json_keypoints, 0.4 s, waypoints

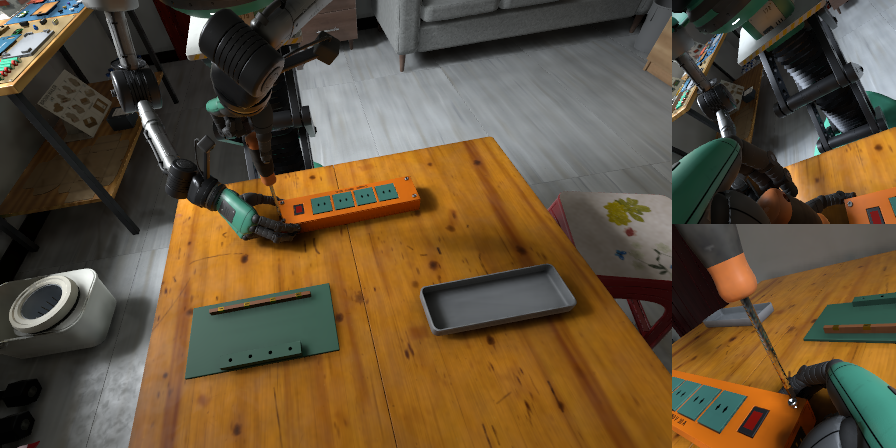R 468 48 704, -20 81 -55, 97 24 0, 68, tips 16 6 124, 24 90 125, 7 89 125, -10 43 56, -22 42 51. L 496 48 904, -3 -6 -100, 94 35 -5, 24, tips 14 -27 124, 23 -66 125, 6 -67 126, -10 -43 56, -21 -38 54. Base. Camera 961 143 1237, -64 0 -77, 13 99 -10
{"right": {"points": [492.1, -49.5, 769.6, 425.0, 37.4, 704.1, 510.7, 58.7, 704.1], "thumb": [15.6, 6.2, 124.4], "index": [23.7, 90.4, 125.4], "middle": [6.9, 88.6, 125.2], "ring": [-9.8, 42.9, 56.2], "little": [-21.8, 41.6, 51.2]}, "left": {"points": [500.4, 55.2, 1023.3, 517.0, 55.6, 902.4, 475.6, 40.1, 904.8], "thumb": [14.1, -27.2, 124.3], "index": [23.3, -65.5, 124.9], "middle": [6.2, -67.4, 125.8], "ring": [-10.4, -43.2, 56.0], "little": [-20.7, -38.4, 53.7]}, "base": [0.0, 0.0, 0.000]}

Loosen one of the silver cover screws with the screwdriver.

{"right": {"points": [492.1, -49.6, 769.8, 431.7, 38.9, 704.3, 503.5, 56.9, 704.3], "thumb": [18.1, 35.5, 121.3], "index": [22.2, 73.9, 125.3], "middle": [6.4, 72.8, 123.0], "ring": [-10.1, 42.4, 56.0], "little": [-20.9, 40.2, 52.3]}, "left": {"points": [503.8, 51.6, 1023.4, 513.4, 47.6, 902.9, 483.1, 47.6, 904.3], "thumb": [16.9, -54.4, 115.1], "index": [21.6, -53.6, 120.9], "middle": [5.7, -52.2, 119.9], "ring": [-9.7, -42.5, 56.2], "little": [-19.8, -38.4, 54.0]}, "base": [-0.1, -0.4, 0.000]}
